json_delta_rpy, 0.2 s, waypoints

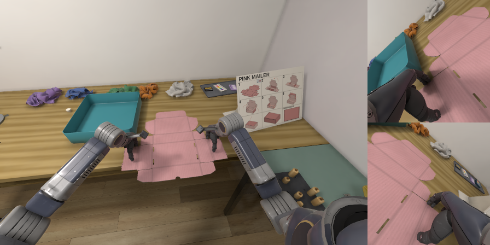R 550 -233 20, -10 1 -99, 99 -5 -10, 73, tips 15 3 124, 23 91 125, 7 91 126, -10 40 66, -22 39 60. L 569 142 20, -11 1 -99, -99 5 11, 73, tips 15 -2 124, 23 -91 126, 7 -90 125, -10 -40 66, -22 -39 60. Base. Head -10 43. Camera 115 -15 603, 71 -13 -69, -18 -98 0

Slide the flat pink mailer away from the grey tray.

{"right": {"position": {"x": -0.3, "y": 0.1, "z": -0.6}, "rotation": {"roll": 0.0, "pitch": 0.1, "yaw": -0.1}, "thumb": {"thumb_x": 0.2, "thumb_y": -0.4, "thumb_z": -0.1}, "index": {"index_x": 0.3, "index_y": -0.2, "index_z": 0.1}, "middle": {"middle_x": 0.0, "middle_y": 0.2, "middle_z": 0.1}, "ring": {"ring_x": -0.1, "ring_y": 0.1, "ring_z": -0.5}, "little": {"little_x": 0.2, "little_y": 0.0, "little_z": 0.0}}, "left": {"position": {"x": 0.1, "y": 0.1, "z": 0.1}, "rotation": {"roll": 0.0, "pitch": 0.0, "yaw": -0.1}, "thumb": {"thumb_x": 0.1, "thumb_y": -0.1, "thumb_z": 0.0}, "index": {"index_x": 0.1, "index_y": 0.1, "index_z": 0.0}, "middle": {"middle_x": 0.0, "middle_y": -1.0, "middle_z": 1.0}, "ring": {"ring_x": 0.0, "ring_y": -0.1, "ring_z": 0.1}, "little": {"little_x": 0.2, "little_y": 0.0, "little_z": 0.1}}, "base": {"forward": -0.1, "left": 0.1, "turn_left": 0.0}, "head": {"pan": -0.1, "tilt": 0.0}}
